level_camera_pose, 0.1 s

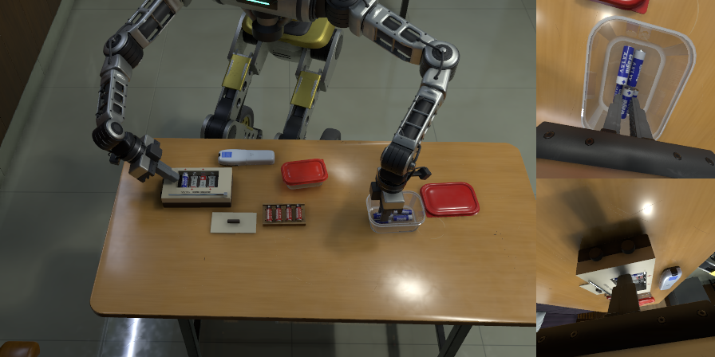R -264 1177 977, 65 76 -2, 1 1 100, 0. L 279 1206 874, 0 100 0, 4 0 -100, 13. Base. Camera 1755, -1 77 64, 100 1 0
R434794494565576498501501600000 L570801469500600500504500400013 B500500500

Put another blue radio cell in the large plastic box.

R434797495564577499502500600000 L570802469500600500504500400028
